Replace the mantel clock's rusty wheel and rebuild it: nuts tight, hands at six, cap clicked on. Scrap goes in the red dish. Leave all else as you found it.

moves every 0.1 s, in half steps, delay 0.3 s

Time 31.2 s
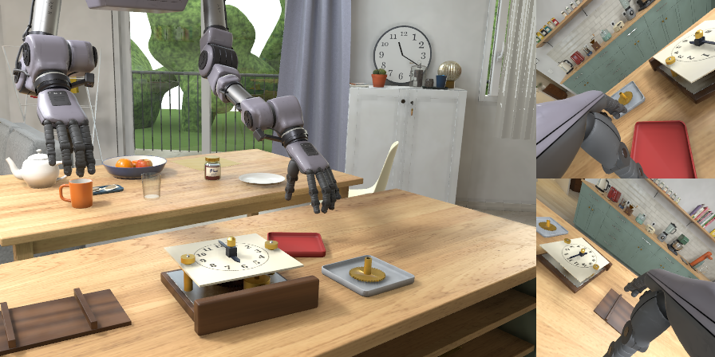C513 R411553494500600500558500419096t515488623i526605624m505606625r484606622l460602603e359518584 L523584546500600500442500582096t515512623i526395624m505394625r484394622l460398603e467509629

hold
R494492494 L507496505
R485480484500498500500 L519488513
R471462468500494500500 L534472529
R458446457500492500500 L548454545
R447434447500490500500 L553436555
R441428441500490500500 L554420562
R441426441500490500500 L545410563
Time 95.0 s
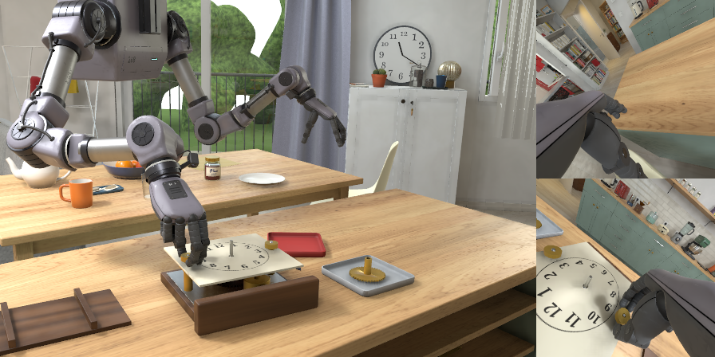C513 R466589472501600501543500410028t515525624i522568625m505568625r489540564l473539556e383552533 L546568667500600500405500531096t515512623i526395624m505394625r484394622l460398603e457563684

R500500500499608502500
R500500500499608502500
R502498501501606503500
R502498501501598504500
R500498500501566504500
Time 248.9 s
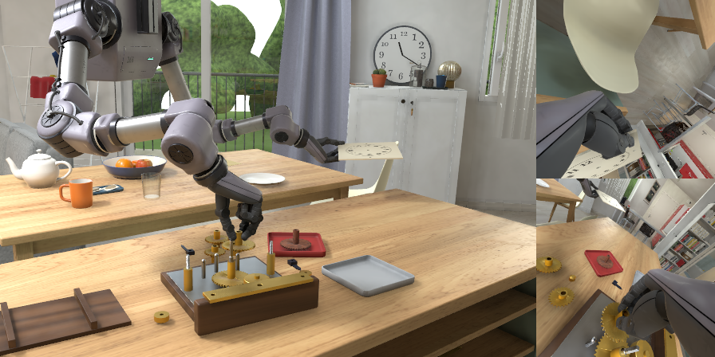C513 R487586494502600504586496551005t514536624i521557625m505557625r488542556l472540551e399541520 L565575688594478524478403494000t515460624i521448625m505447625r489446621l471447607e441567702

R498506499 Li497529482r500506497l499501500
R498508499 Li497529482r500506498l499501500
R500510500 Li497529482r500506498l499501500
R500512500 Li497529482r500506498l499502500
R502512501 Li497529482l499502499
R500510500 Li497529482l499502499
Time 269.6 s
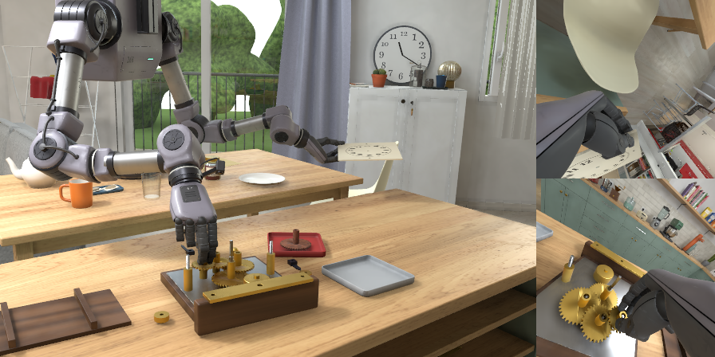C513 R472594486504600498536497407011t515534624i522560625m505559625r488543556l472540551e385559540 L565575688594478524478403494000t515460624i521448625m505447625r489446621l470446608e441567702

R507458492t500492500r500499506l500499505 Lr500507497l499502499
R525446473500496500500m500504500l500499504 Li497529482r500507497l499502499
R545448452501494503500r500499504l500499503 Li497529482r500506497l498501500
R562458433501492503500i500501500 Li497529482r500506497l498500500
R572474424501492503500 Li497529482r500506497l498500500
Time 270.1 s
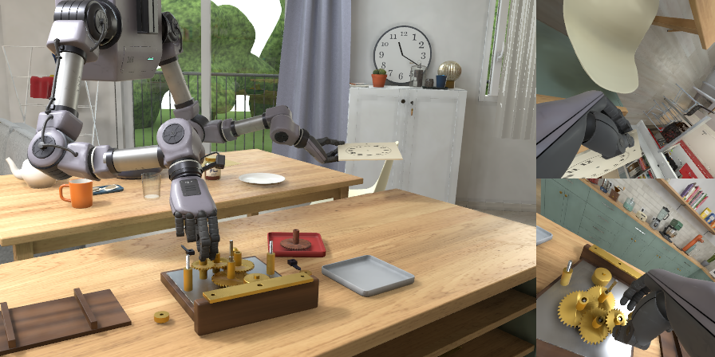C513 R473589485504600498536497407037t515521624i523573625m505573625r489541563l473538557e387557536 L565575688594478524479403494000t515460624i521448625m505447625r489446621l471447607e441567703

R575492421501490503500 Li497529482l499501500
R572508422501490503500 Li497529482r500506498l499501500
R569526427501492503500 Li497529482r500506498l499501500
R556540444499494502500 Li497529482l499501500
R536548466497496501500 Li497529482r500507497l499502500
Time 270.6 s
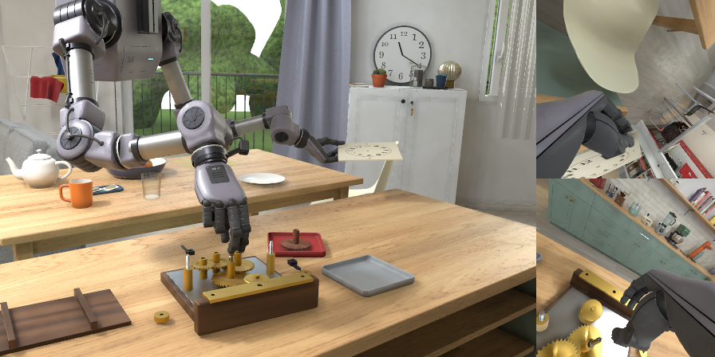C513 R489582467501600500543500410040t515519624i523574625m505574625r489540566l473538559e412548532 L565575688594478524478403494000t515460624i521448625m505447625r489446621l470446608e441567702

R513544488 Li497529482r500507497l499502500
R501528498 Li497529482r500507497l499502499
Li497529482r500506497l499502499
Li497529482l499502499
Lt512451464i497529482l499501500
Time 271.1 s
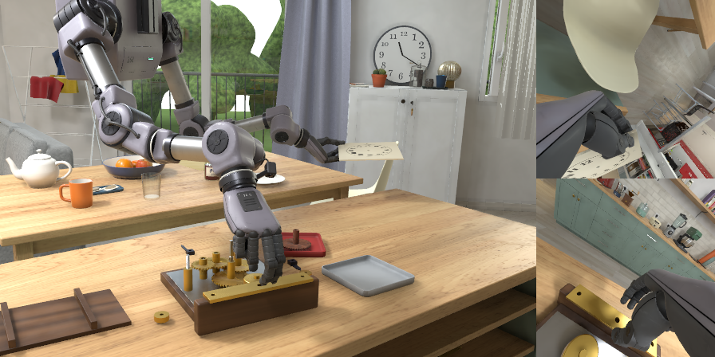C513 R498591457500600501547501411040t515519624i523575625m505574625r489540566l473538559e426542533 L565575688594478524478403494000t515460624i521448625m505447625r489446621l471446608e441567702

R500504500t500503500i500498500m500498500 Li497529482r500506498l499500500
R500512500t500506500i500496500m500495500 Li497529482r500506498l499501500
R503520499i500496500 Li497529482r500506498l499501500
R500522500t500505500i500496500m500495500 Li497529482l499501500
R500516500t500501500i500496500m500495500 Li497529482l499502500
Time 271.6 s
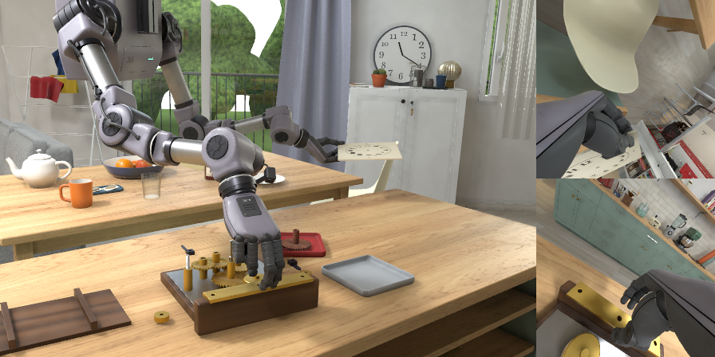C513 R498592457500600500546500411037t515521624i523573625m505573625r489540566l473538559e426543533 L565575688594478524478403494000t515460624i521448625m505447625r489446621l470446608e441567702

Rt501500500i500496500m500499500 Li497529482r500507497l499502500
R500504500t500503499i500501500m500499499 Li497529482r500507497l499502499
Rt501509498i500499500m500497499r500500499l500500499 Li497529482r500507497l499502499
R500502500t501514497i500496499m500495498r500500497l500500497 Li497529482r500506497l499502499
Rt501515497i500494499m500493498 Li497529482r500506497l499501500
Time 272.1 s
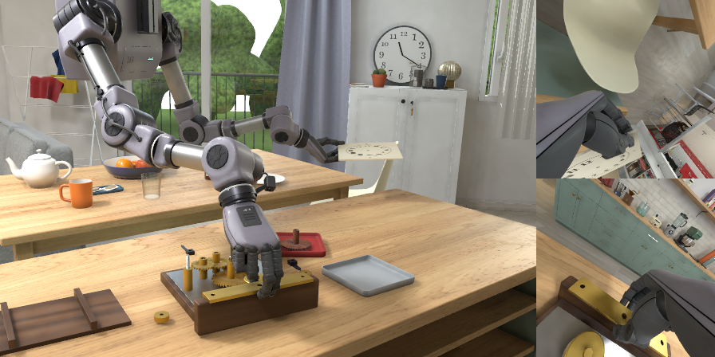C513 R499595457500600500546500411030t515523625i522568625m505568626r489540566l473538559e427542534 L565575688594478524478403494000t515460624i521448625m505447625r489446621l471447608e441567702

Rr500500497l500500498 Li497529482l499501500
Rt501513497i500494499r500500497l500500498 Li497529482r500506498l499501500
Rl500500498 Li497529482r500506498l499501500
Rr500500497l500500498 Li497529482l499501500
Li497529482l499502500
